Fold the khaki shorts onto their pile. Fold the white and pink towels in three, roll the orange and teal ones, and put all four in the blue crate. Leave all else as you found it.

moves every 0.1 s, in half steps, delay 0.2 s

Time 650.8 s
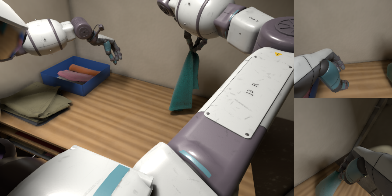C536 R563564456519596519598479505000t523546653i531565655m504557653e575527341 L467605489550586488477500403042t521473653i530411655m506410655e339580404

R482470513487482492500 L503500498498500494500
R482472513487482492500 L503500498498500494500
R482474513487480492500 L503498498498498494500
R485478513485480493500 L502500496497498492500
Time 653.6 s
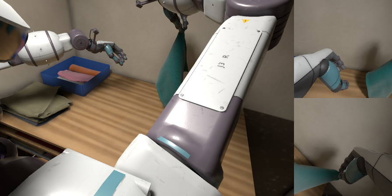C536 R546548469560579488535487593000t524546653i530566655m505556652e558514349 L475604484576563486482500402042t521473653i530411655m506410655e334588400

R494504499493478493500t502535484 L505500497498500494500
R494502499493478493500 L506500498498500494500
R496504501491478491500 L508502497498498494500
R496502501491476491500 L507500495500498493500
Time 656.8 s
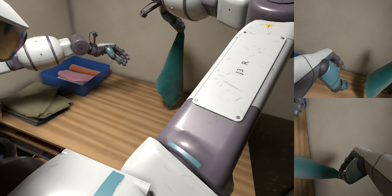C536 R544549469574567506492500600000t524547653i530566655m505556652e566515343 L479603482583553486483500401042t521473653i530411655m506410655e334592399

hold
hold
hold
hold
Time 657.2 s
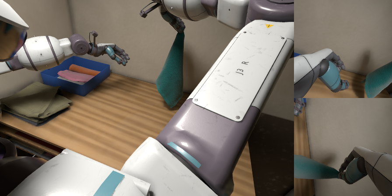C536 R544549469574567506492500600000t524547653i530566655m505556652e566515343 L479603482583553486483500401042t521473653i530411655m506410655e334592399

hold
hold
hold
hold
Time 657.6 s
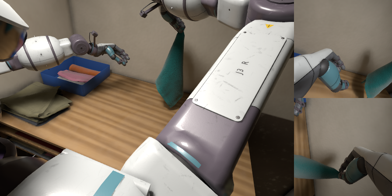C536 R544549469574567506492500600000t524547653i530566655m505556652e566515343 L479603482583553486483500401042t521473653i530411655m506410655e334592399

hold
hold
R499500498500498500500
R500500497500494500500 L500500500500502500500
R500500497500490500500 L503500500
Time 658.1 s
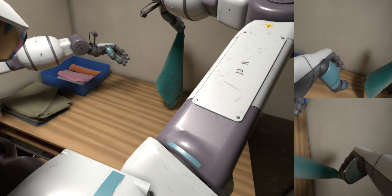C536 R544549469574567506492500600000t524547653i530566655m505556652e566515343 L479603482583553486483500401042t521473653i530411655m506410655e334592399

R501500494500488500500 L503498500500504500500
R500500493500486500500e521498478 L506498501500506500500
R501500492500482500500 L504498502500506500500
R500498490500478500500 L506500501499508498500
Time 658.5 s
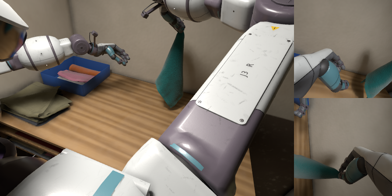C536 R544549469573567511485500599000t524547653i530566655m505556652e569515341 L479603482583553485482500402042t521473653i530411655m506410655e335592399

R502498489500476500500 L506496501500508497500
R504500488498476501500 L506498501500508500500
R504502488498476501500 L507500503500508500500
R502498489501474502500 L507498503500510500500
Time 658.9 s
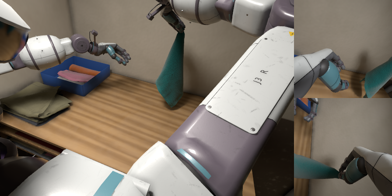C536 R544549467571566522471500596000t525547653i530566655m505556652e575516335 L480602482583553480477500403042t521473653i530411655m506410655e336592400

R503500490501474502500e533514467 L507500503500510500500
R502502489498474501500e529508468 L507498503500508500500
R502500489500474500500 L508498501500508500500
R504504488501474502500 L506502501500508500500
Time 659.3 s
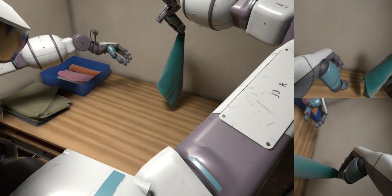C536 R544549466566567534454500589000t525547653i530567656m505556652e582519329 L481602482581553475470500405042t521473653i530411655m506410655e339593401

R503496490501474502500 L508496501500510500500
R503498490498474501500 L508496501500510500500
R502502489498474501500 L508500501500510500500e516500506
R502500489501474502500 L508500501500508500500
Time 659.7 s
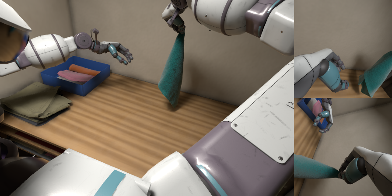C536 R544549464559567546438500579000t525548653i530567656m505555652e588522323 L483602482579553470464500407042t521473653i530411655m506410655e342594402

R505496489501476502500 L510498503500508500500
R504504488500476500500 L510502500500510500500
R505502489500474500500 L510498503500510500500
R503498490500474500500 L510496503500508500500
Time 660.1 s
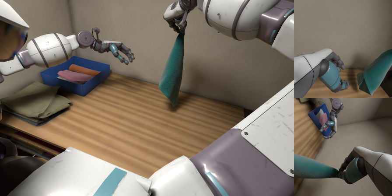C536 R544548462550567555426500567000t525548653i530567656m505555652e592526318 L484601482577553465459500409042t521473653i530411655m506410655e345595404

R503500490498474501500e514520485 L511498502500508500500
R502500489501474502500e514520485 L512500499500510500500
R505498489501474502500 L510500500500510500500
R505502489500476500500 L512500499500510500500
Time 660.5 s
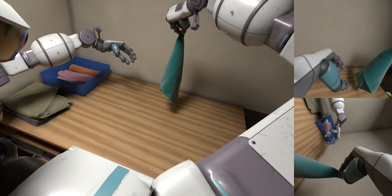C536 R544549460538567564414500551000t525548653i530567656m505555652e596531315 L487601482574553460452500412042t521473653i530411655m506410655e350596405

R503500490500474500500 L513496501500510500500
R503500490500474500500 L511498502500510500500
R503502490500474500500 L511500502500508500500
R503500490500476500500 L514498500500508500500
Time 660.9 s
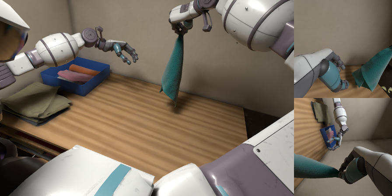C536 R544549458525566571406500534000t525548653i530567656m505555652e599536313 L489601482571553454446500416042t521473653i530411655m506410655e354597407

R503500490500476500500 L513496501500510500500
R505500489500474500500e502522506 L513498501500510500500
R503502490501474502500e500520507 L513500501500510500500
R504500492501474502500 L513498501500510500500
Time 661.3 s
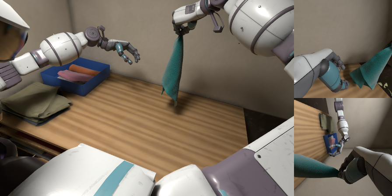C536 R544549456512566574401500516000t526549653i530568656m505555652e600542313 L491601482568553450440500420042t521473653i530411655m506410655e360597409

R503500490500474500500 L514496500500510500500
R504504492500476500500 L512502499498508501500
R503502493500476500500 L513500498500510500500
R501498492500474500500 L514496500500510500500
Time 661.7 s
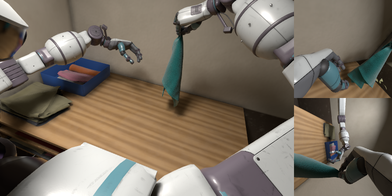C536 R544549454497565576400500497000t526549653i530568656m505555652e600547315 L494600482564553445435500424042t521473653i530411655m506410655e365597411

R501500492500474500500 L514498500500510500500
R504502492500476500500e491504519 L513500498500510500500
R504502492500476500500e491502519 L513498498500508500500
R503500493500474500500e488504521 L515496497500508500500
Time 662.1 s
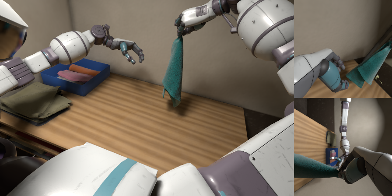C536 R544549452483565574402500478000t526549653i530568656m505555652e598551319 L497600482560553440429500429042t521473653i530411655m506410655e371596412

R500500493500474500500 L514498500501510502500
R503498493500476500500 L514498500501510502500
R503502493500476500500 L516500498500510500500
R503502493501474502500 L515500497500510500500
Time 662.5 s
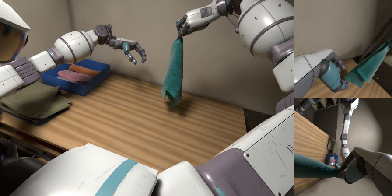C536 R544549450471564571407500463000t526549653i530568656m505555652e596551323 L499600481557553437426500433042t521473653i530411655m506410655e377596414

R503500493503476500500 L515496497501510502500
R501500494500478500500 L513496498501508502500
R501500494500480500500e483490522 L512498499500508500500
R499500496500484500500 L510500497500506500500
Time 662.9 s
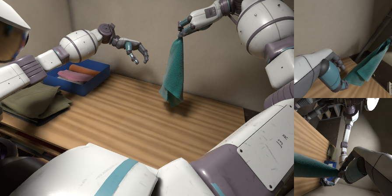C536 R545549448458563565415499447000t526549653i530568656m505555652e593553328 L502600481552554433421500439042t521473653i530411655m506410655e384594415

R500498497500488500500 L509500499501504502500
R500500497500490500500 L506498498501504502500
R499500498500492500500 L504498499
L503500500500502500500
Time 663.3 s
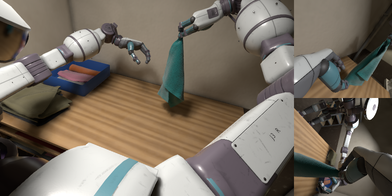C536 R544549447450563560423500436000t526550652i530569656m505555651e590552332 L504599480548554431418500443042t521473653i530411655m506410655e388593416

R500500500499498498500
hold
Rm502495497
hold
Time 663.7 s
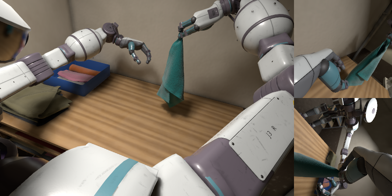C536 R544549446447563557426499432000t526550652i530569656m505555651e589551334 L505599480546554430417500445042t521473653i530411655m506410655e390592416

hold
hold
hold
hold
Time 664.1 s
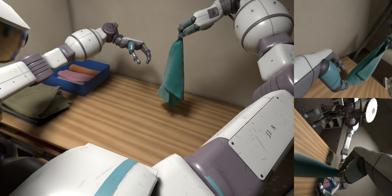C536 R544549446447563557427500432000t527550652i530569656m507555652e588551334 L505599480546554430417500445042t521473653i530411655m506410655e390592416

hold
hold
hold
hold
hold
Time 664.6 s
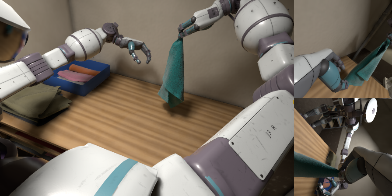C536 R544549446447563557426500432000t527550652i530569656m507556652e588551334 L505599480546554430417500445042t521473653i530411655m506410655e390592416

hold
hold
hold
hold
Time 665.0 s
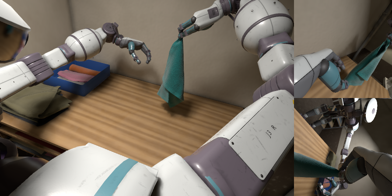C536 R544549446447563557426500432000t527550652i530569656m507556652e588551334 L505599480546554430417500445042t521473653i530411655m506410655e390592416

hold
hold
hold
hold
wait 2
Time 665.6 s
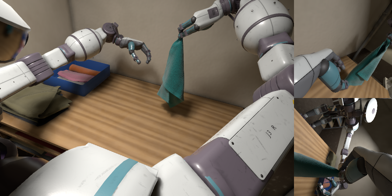C536 R544549446447563557426500432000t527550652i530569656m507556652e588551334 L505599480546554430417500445042t521473653i530411655m506410655e390592416

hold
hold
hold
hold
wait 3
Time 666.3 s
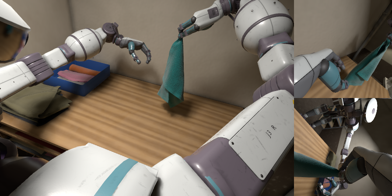C536 R544549446447563557426500432000t527550652i530569656m507556652e588551334 L505599480546554430417500445042t521473653i530411655m506410655e390592416

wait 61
L505500497502502499500
L508498494502504499500
L517496490503508500500e520484503
L525492487504510502500
L532490482504514502500
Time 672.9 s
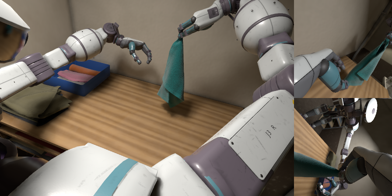C536 R544549446447563557426500432000t527549653i530569656m507556652e588551334 L506599479545555430416500446042t521473653i530411655m506410655e391592416

L535492480504516502500
L537492479505516504500
L537490479505516504500
L537490479506518501500
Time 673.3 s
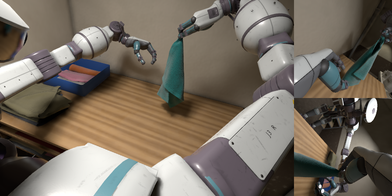C536 R544549446447563557426500432000t527549653i530569656m507556652e588551334 L512597476537558427411501455042t521473653i530411655m506410655e399588417

L537490479506518501500
L538490478505518504500
L537490479505516504500
L533492481505514504500
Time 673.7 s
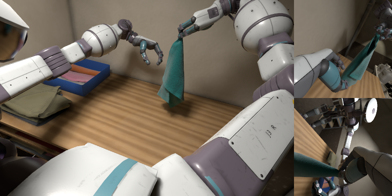C536 R544549446447563557427500432000t527549653i530569656m507556652e588551334 L520596471527561425406501467042t521473653i530411655m506410655e411583417

L527492483504512502500
L521494488503510500500
L513498494503506500500
R500500500 L505498497
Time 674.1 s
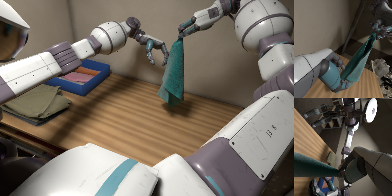C536 R544549446447563557427500432000t527549653i530569656m507556652e588551334 L526594467519563425403500476042t521473653i530411655m506410655e422578415

hold
hold
hold
hold
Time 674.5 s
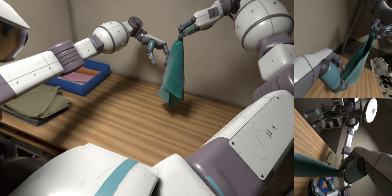C536 R545549446447563557426500432000t527549653i530569656m507556652e588551334 L527594467517564425403500478042t521473653i530411655m506410655e425576415

hold
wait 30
L502504499
L505508497
L510516493
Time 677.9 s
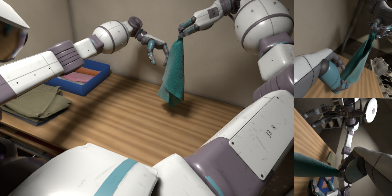C536 R544549446447563557426500432000t527549653i530569656m507555652e588551334 L527594467517564425403500478042t521473653i530411655m506410655e425576415

L512520489
L511522487
L509520489
L509516489e496508501
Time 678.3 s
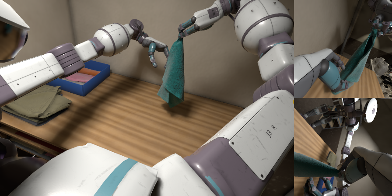C536 R544549446447563557426500432000t527549653i530569656m507555652e588551334 L529597465517564425402500478042t521473653i530411655m506410655e425579415

L509514489e496506501
L509510489e493508500
L508514487
L506510488
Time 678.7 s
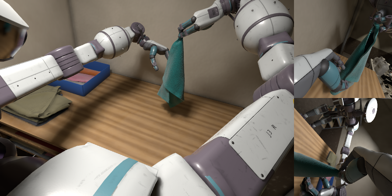C536 R544549446447563557427500432000t527549653i530569656m507555652e588551334 L531600463517564425403500478042t521473653i530411655m506410655e424581414

L504508488
L504508488
L504508488
L502504486
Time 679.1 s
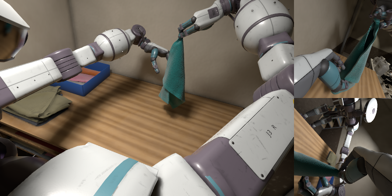C536 R544549446447563557426500432000t527549653i530569656m507555652e588551334 L532603460517564425403500478042t521473653i530411655m506410655e422584414

L501504487
L500502490
L501502494
hold
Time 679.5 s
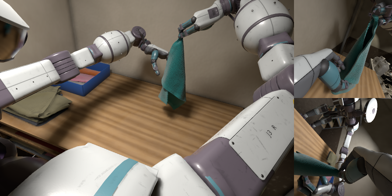C536 R544549446447563557426500432000t527549653i530569656m507555652e588551334 L533604457517564425403500478042t521473653i530411655m506410655e420586415

hold
hold
hold
hold
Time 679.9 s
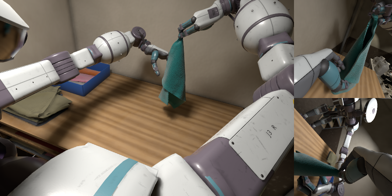C536 R544549446447563557426500432000t527549653i530569656m507555652e588551334 L533604457517564425403500478042t521473653i530411655m506410655e419587415

hold
hold
hold
hold
